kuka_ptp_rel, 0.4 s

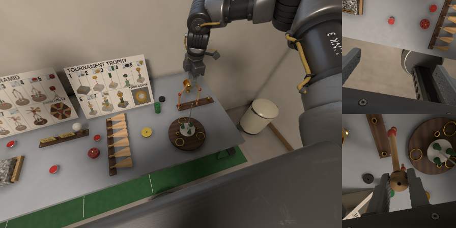R joints 108 27 -121 87 -69 17 -122, 586 -268 1028, 0 0 -100, -100 -1 0, 25. L joints -27 140 32 101 -74 41 133, 472 423 1249, 0 0 -100, 0 -100 0, 110. Torso joints 804. Base. Head -17 54. Camera 120 -22 1490, 56 -17 -81, -30 -96 0

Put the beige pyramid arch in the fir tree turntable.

R: PTP_REL {A1 2.27, A2 1.86, A3 5.57, A4 18.23, A5 -2.39, A6 -3.43, A7 15.90}
R: GRIP(0.2)
L: PTP_REL {A1 -0.08, A2 0.09, A3 0.05, A4 -0.05, A5 0.03, A6 0.02, A7 0.06}
